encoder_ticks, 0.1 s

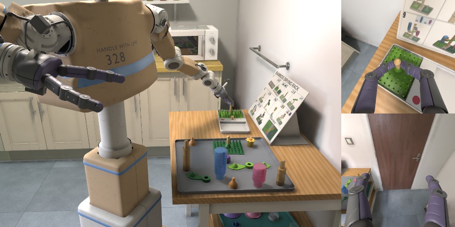R joints 34 133 -63 134 23 14 -172, 367 -417 558, 87 40 -29, 42 -91 1, 126, tips 0 -74 146, 0 74 147. L joints -15 42 38 42 -22 -13 136, 187 815 83, 39 54 -75, 82 -58 0, 7, tips 0 11 145, 0 -12 146. Torso joints 689. Base. Camera 697 -784 713, -46 80 -38, 87 49 -2
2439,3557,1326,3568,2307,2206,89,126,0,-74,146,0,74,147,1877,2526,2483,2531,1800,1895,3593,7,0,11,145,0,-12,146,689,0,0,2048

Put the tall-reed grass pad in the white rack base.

2439,3557,1326,3568,2307,2206,89,126,0,-74,146,0,74,147,1875,2521,2483,2532,1806,1901,3589,0,0,-3,138,0,10,136,689,0,0,2048
